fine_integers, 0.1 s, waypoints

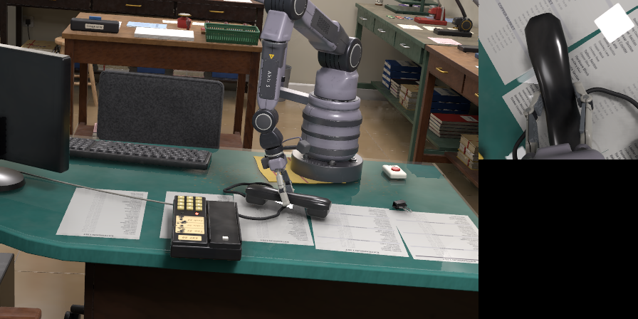R 332 115 802, -16 34 -93, 91 41 0, 44. Camera 1833 1189 1474, -73 -61 -30, -65 75 8
33217,11549,80188,-15253,-23494,-2925,4367

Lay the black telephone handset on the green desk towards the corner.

33245,11527,79567,-15300,-23459,-2926,8172
